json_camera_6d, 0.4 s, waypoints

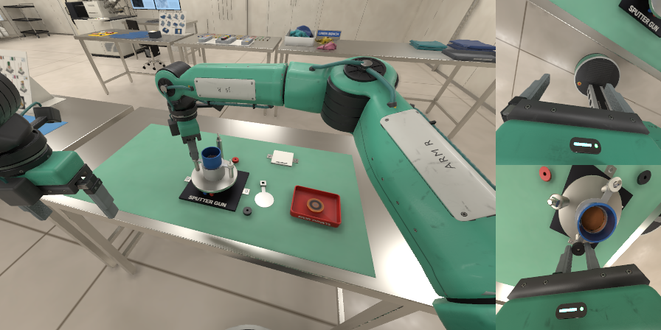R -164 -39 585, -1 74 68, 39 62 -68, 25. L -306 83 347, 0 74 68, 100 -2 3, 110. Camera 503, 0 -74 -68
{"right": {"position": [-0.164, -0.039, 0.585], "rotation": [0.919, -0.261, 0.294, 0.393, 0.623, -0.677], "gripper": 0.025}, "left": {"position": [-0.306, 0.083, 0.347], "rotation": [-0.033, -0.675, 0.737, 0.999, -0.021, 0.025], "gripper": 0.110}}

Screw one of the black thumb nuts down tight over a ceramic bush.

{"right": {"position": [-0.163, -0.040, 0.586], "rotation": [0.942, -0.227, 0.246, 0.335, 0.634, -0.697], "gripper": 0.038}, "left": {"position": [-0.306, 0.083, 0.347], "rotation": [-0.033, -0.676, 0.737, 0.999, -0.020, 0.026], "gripper": 0.110}}
